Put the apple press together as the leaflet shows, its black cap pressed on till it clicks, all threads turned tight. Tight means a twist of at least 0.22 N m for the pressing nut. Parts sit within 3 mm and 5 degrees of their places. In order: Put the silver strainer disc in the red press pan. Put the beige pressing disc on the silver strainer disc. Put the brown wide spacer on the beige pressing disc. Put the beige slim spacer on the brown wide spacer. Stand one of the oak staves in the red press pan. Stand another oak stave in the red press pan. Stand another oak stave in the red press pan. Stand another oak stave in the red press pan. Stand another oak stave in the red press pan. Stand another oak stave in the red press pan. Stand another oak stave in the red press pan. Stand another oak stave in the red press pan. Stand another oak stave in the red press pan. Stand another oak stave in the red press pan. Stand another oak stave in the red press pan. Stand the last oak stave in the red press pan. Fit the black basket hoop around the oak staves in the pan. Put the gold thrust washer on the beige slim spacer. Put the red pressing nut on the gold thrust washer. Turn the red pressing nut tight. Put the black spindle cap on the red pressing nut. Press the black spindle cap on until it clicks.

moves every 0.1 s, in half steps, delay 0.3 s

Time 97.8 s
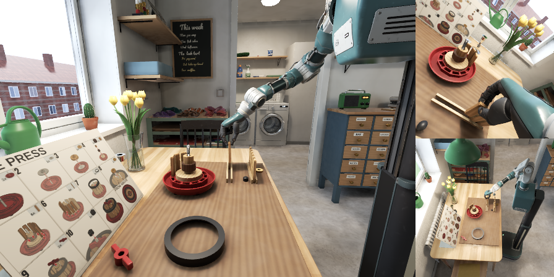C514 R522558466500600500401500513004t515538624i524557625m507557625r490540560l479540554e615479498

R425456441500478502500r499501499l500501499
R421462440500478502500e421532487
R421464440500478502500
R421464438499478504500r500502499l500501499
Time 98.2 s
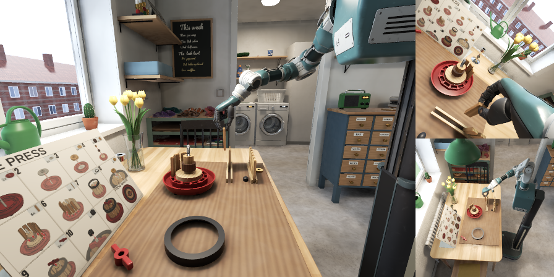C514 R512540458500600500400500503004t515538624i524557625m507557625r491541557l479540552e605481498

R423464439499478504500
R423464440502478502500
R421464440502480502500
R421466438500478502500
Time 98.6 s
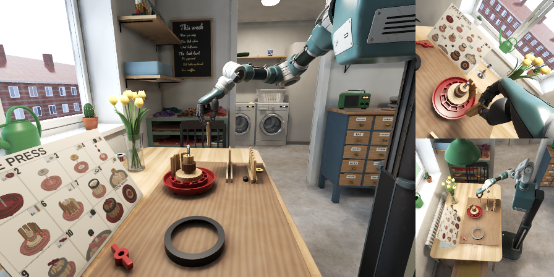C514 R494533445498600499401498486004t515538624i524557625m507557625r490542556l478542551e586487493

R421480438499474504500
R424500443499474504500
R443538454500484502500
R463574469
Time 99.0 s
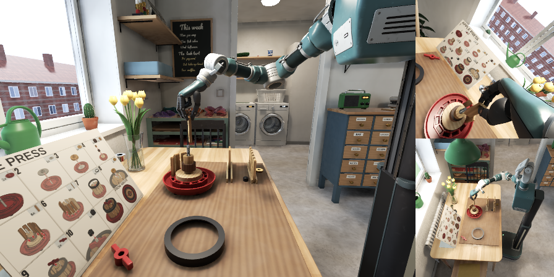C514 R476525433497600499405497470004t515538624i524557625m507557625r490543556l478542551e567488485

R484598485500500502500e496534473
R497602495
R502590498
R503572496
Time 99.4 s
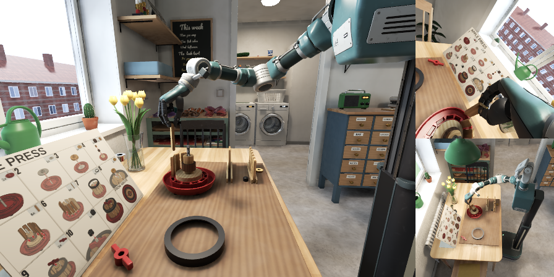C514 R465534425497600498408497460004t515538624i524557625m507557625r490543556l478542551e559491478

R503542496
hold
R500500498
hold
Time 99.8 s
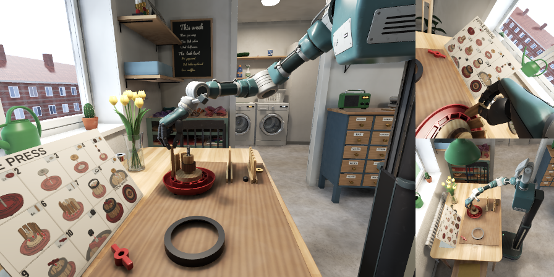C514 R465554425496600498408496460004t515538624i524557625m507557625r490543556l478542551e561499473

hold
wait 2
R499512506498498498500
R496526512496494497500
R497534508498496498500
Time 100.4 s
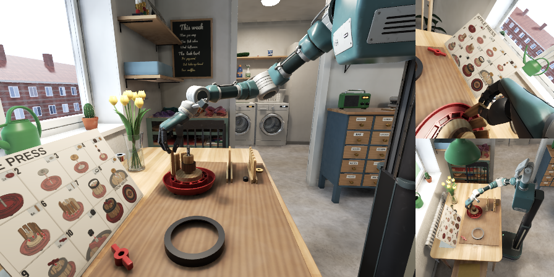C514 R465555425496600498408496460004t515538624i524557625m507557625r490543556l478542551e561499473

R500532500
R502534498
R502532498
R502522498
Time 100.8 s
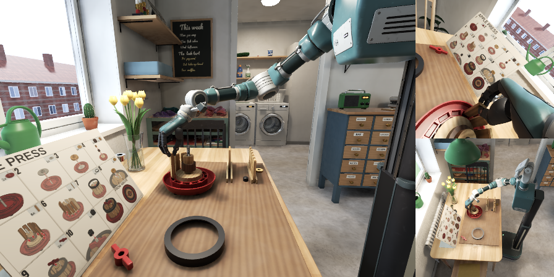C514 R464561426498600496409497458004t515538624i524557625m507557625r490543556l478542551e560500471

hold
hold
R502508498t502519492i498490496m498489495
Rt501507498i499496499m499496499
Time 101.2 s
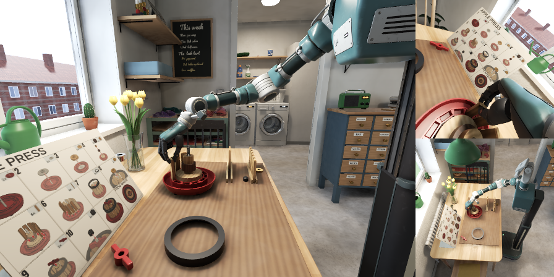C514 R464565426497600496409496458004t515538624i524557625m507557625r490543556l478542551e560501470

Rt500499500i500501500m500501500
Rt500499500i500502500
Rt500499500i500502500m501502500
Rt500499500i500502500m501502500
Rt500495500i500505500m500505500r500499501l500499501
